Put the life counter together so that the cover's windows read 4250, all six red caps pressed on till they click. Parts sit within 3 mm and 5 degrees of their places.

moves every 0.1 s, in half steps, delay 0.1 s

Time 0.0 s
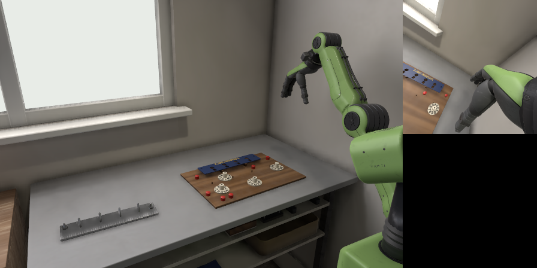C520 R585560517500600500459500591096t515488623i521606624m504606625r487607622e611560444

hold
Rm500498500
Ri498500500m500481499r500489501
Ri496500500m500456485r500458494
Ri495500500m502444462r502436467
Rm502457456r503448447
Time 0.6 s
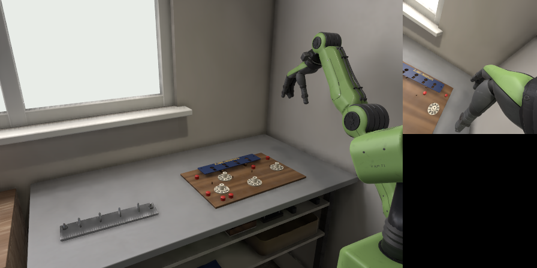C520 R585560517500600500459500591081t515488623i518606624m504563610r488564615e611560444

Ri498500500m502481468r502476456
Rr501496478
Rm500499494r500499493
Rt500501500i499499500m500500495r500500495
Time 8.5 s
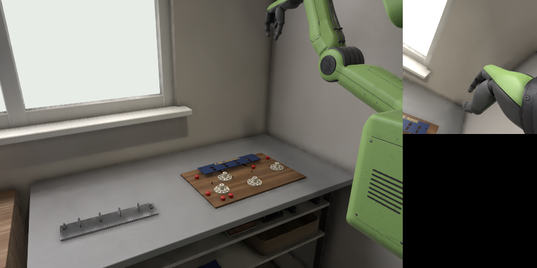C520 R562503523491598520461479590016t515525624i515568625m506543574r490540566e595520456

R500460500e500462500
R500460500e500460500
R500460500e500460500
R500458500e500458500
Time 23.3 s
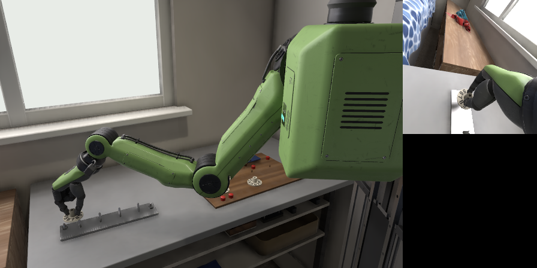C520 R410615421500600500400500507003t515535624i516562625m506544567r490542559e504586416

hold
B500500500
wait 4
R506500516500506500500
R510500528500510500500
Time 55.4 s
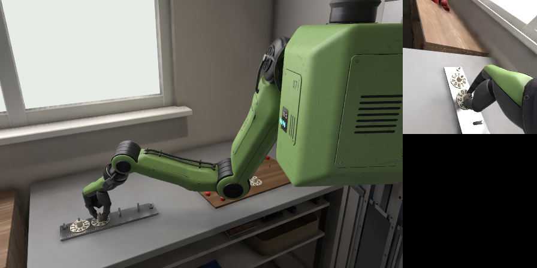C520 R424626431500600500407500536005t515532624i516560625m507544574r490540565e519595428

R499500497507488499500m500500497r500500497
R499500497510482496500m500500497r500500497
R499500497513478495500m500500497
R499500497512480497500m500500497r500501498
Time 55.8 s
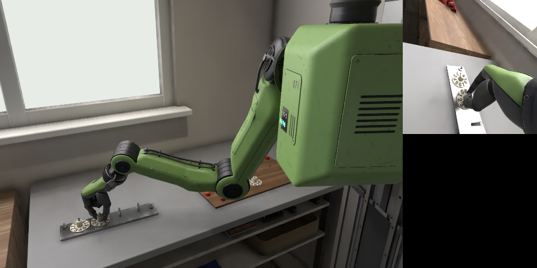C520 R424626431502600507403500525004t516533624i516560625m507544569r490541561e518595427

R499500497509484499500
R501500498506490501500
hold
hold
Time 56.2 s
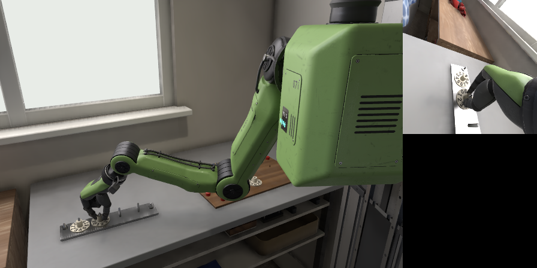C520 R424626431502599512401500517004t516533624i516560625m507544568r490541560e519595427

hold
Rm500500499r500500499
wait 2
R500500500496508500500
R499498502491516501500
R499498502490516502500
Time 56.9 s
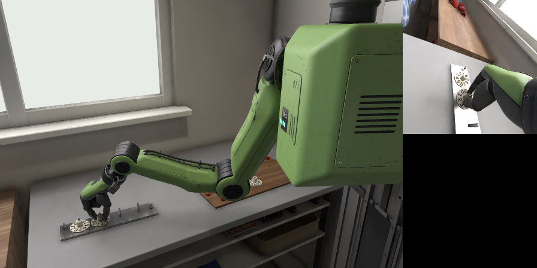C520 R424626430502599510402500521004t515533624i516560625m507544567r490541559e518595427

R499500502492514503500
hold
hold
R500500500500500500500
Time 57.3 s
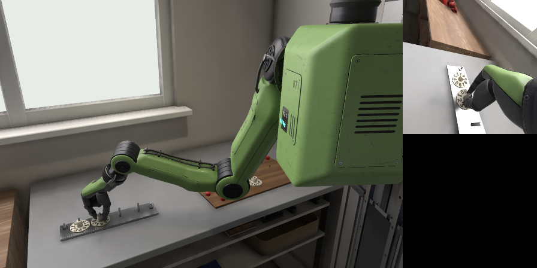C520 R424626431501600505404500528004t515533624i516560625m507544567r490541559e519595427

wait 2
Rt500503499i500498500
Rt500499500i500499500
Rt500498500i500501500
Rt500497500i500503500
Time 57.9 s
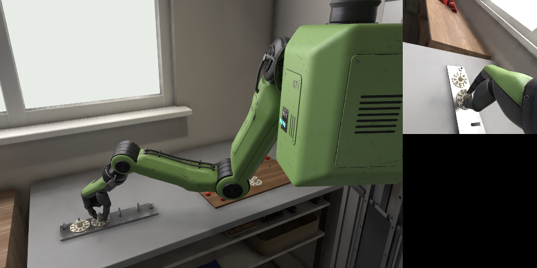C520 R424626431501600505404500528005t515532624i516560625m507544567r490541559e519595427

Rt500496500i500504500
Rt500494500i499506500m500500502r500500502
Ri499505500m500499503r500499504
Rt500497500m500498504r500499505
Ri500502500m500499504r500499504
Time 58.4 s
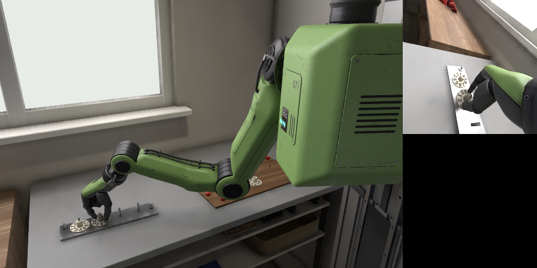C520 R424626431501600505404500528014t515526624i515566625m507543569r490541562e519595427

Rr500500503
R500484500500502500500i500501500r500500502
R500456500500504500500m499501502
R514438508498512499500
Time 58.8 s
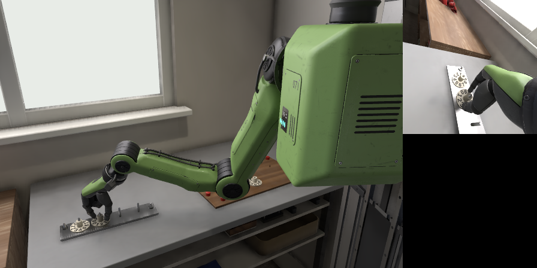C520 R424624431501600505404500529015t515525624i515568625m507543572r490540566e518595428

R539442525497522501500
R563462540497530501500
R576484547497534501500
R577498550497536501500m500500501
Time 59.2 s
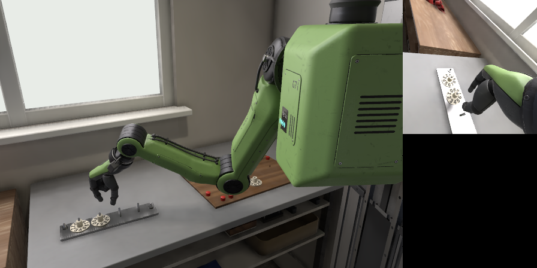C520 R432614435501600503409500542016t515525624i515569625m506543573r490540566e521594433

R576504547497538501500
R570504545498536499500
R563504540498534499500
R551502533498530499500
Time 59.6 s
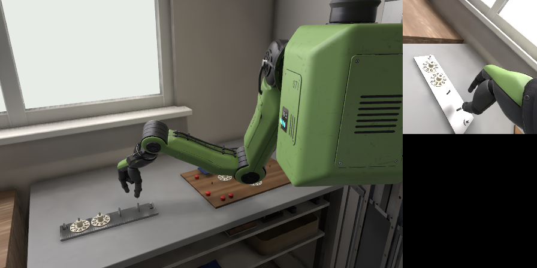C520 R449614446500600501426500567016t515525624i515569625m506543574r490540566e536592447

R537502525500524500500
R522500516500514500500
hold
R502500501
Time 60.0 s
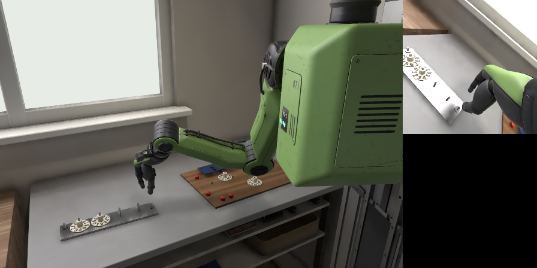C520 R456614451500600500436500577016t515525624i515569625m506543574r490540566e540590451

hold
R500500500500500500500
B498500496
B492500486
B483500471
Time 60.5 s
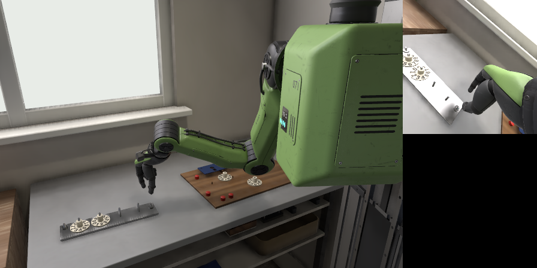C520 R456614451500600500437500577016t515525624i515569625m506543574r490540566e540590451

R506498502 B474501455
B467502442
B462502433
R503500499 B459503430
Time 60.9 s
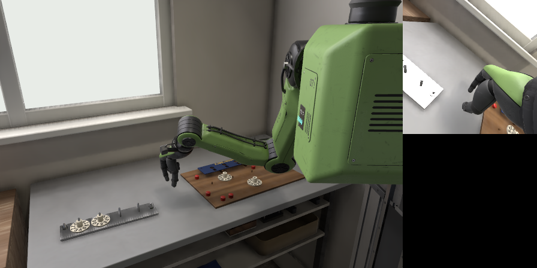C520 R482614466500600500449500586016t515525624i515569625m506543574r490540566e569590454

B458503427
B459503429
R500498500 B461502435
B466502443
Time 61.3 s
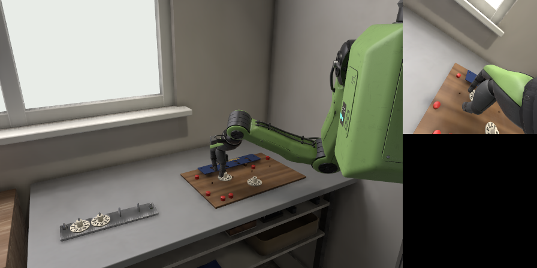C520 R518614479500600500466500594016t515525624i515569625m506543574r490540566e597590452

B473501454
B482501469
B491501485
R494500499
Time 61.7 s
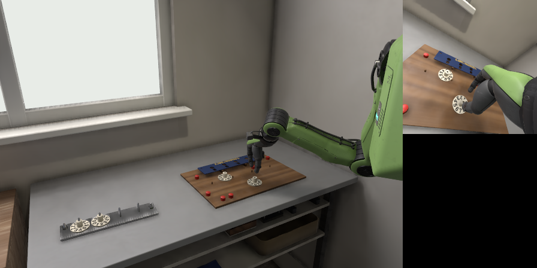C520 R546614484500600500479500598016t515525624i515569625m506543574r490540566e621590446

R496500500
hold
R502500501
hold
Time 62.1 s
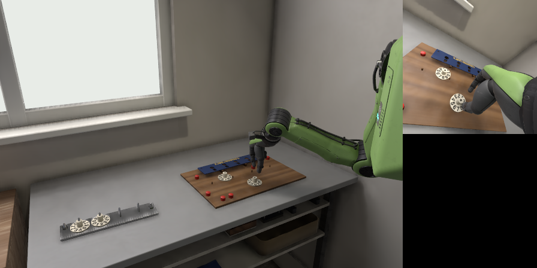C520 R547614484500600500480500598016t515525624i515569625m506543574r490540566e622590446

hold
B500500500
hold
hold
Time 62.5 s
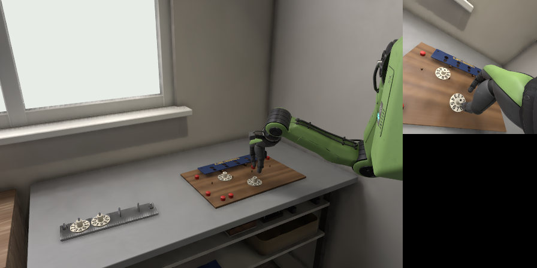C520 R547614484500600500480500598016t515525624i515569625m506543574r490540566e622590446

R499516502500496500500
R497532503500492500500
R495542502500488500500
R495544502500488500500
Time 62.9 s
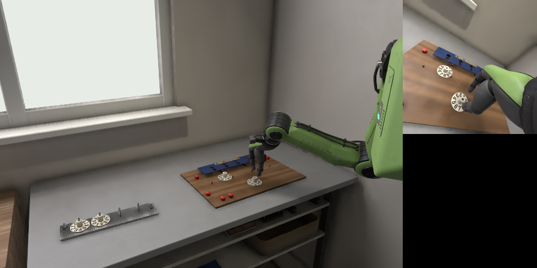C520 R546620485500600500474500597016t515525624i515569625m506543574r490540566e623591444

R497538501500490500500
R500526500500492500500
R500512500
hold
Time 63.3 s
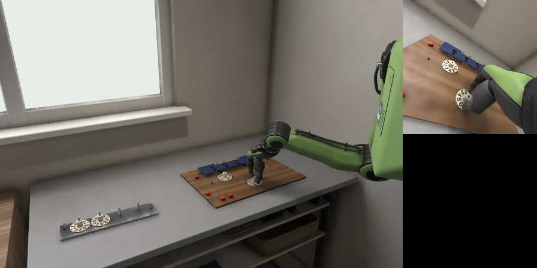C520 R546626485500600500469500595016t515525624i515569625m506543574r490540566e625591442

hold
Rt500504500i500497500
Rt500505500i500496500
Rt500505500
Rt500505500i500496500
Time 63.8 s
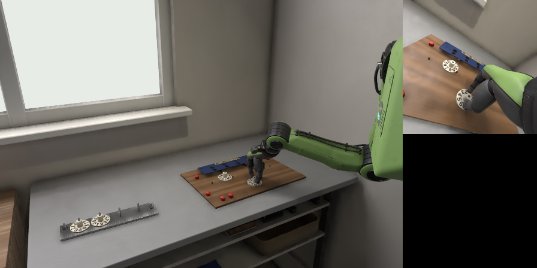C520 R546626485500600500469500595011t515529624i515566625m506543574r490540566e625591442

Rt500504500i500496500
Rt500504500i500496500
Rt500504500i500495500
Rt500505500i500495500
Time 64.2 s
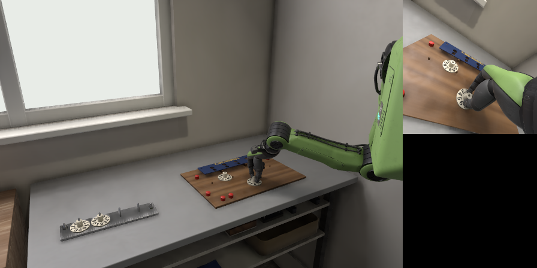C520 R546626485500600500469500595004t515533625i516562626m506543574r490540566e625591442

Rt500502499i500498499
Rt501505498i501495498m500500498r500500498
R500496500m500500497r500500497
R498468499500508500500t500507498i501494498
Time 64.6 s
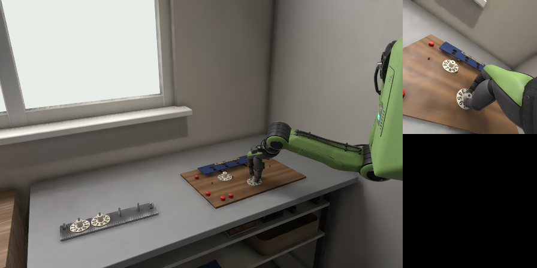C520 R546626485500600500469500595003t515534624i516560625m506543574r490540565e625591442

R493438497500512500500i501494499m500500497r500500497
R471436488500500500500m500500497r500500497
R448456478500480500500m500500497
R431478473500468500500
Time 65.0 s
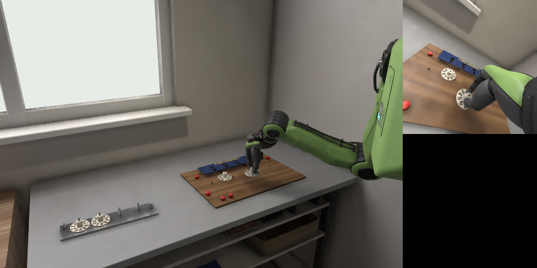C520 R542615483500600500470500595002t515535624i516560626m506544570r490540561e620591444

R426494471500462500500m500500497r500501498
R421500466500460500500
R415502464500460500500
R408502461500460500500
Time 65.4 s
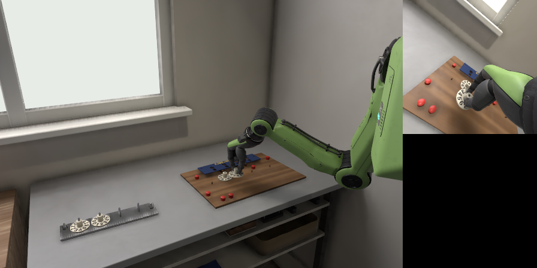C520 R526613477500600500445500584002t515535624i516560626m506544567r490541559e607595438

R402502459499460502500
R398502459499462502500
R394502457499462502500
R393500455500464500500
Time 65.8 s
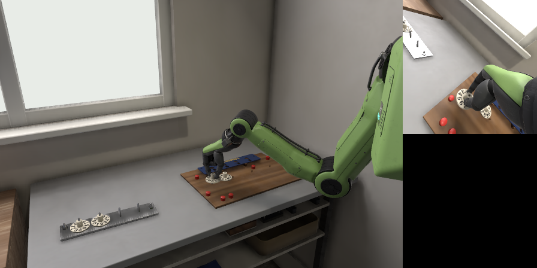C520 R503614468500600500422500562002t515535624i516560626m506544567r490541559e584595428

R393500455499466502500
R393502455501468503500
R393502455501470503500
R395502456500472500500
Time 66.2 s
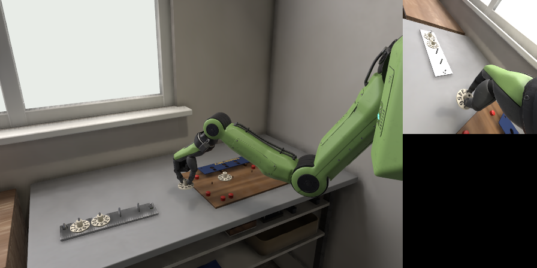C520 R483614460500600500410500544002t515535624i516560626m506544567r490541559e570591424

R402502459500476500500t501506499
R421500466499482502500
R445500477499488502500
R472500488
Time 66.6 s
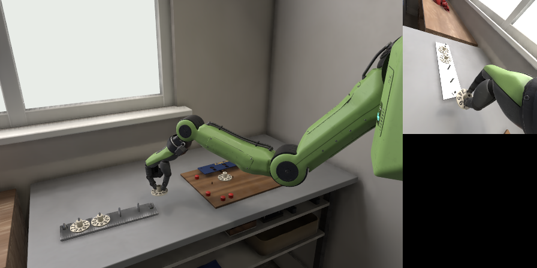C520 R463615452501600500404500528002t515535625i516560626m506544567r490541559e553580421

hold
hold
hold
B504500505
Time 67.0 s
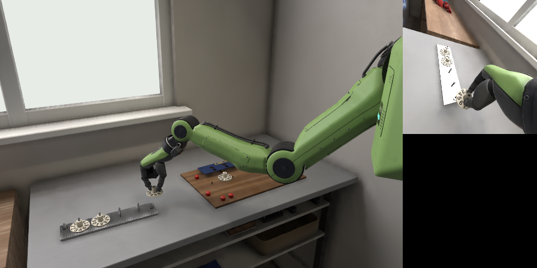C520 R462615451500600500404500527002t515535625i516560626m506544567r490541559e552580421

B514500519
R496502498 B527501537
B534501546
B532501542
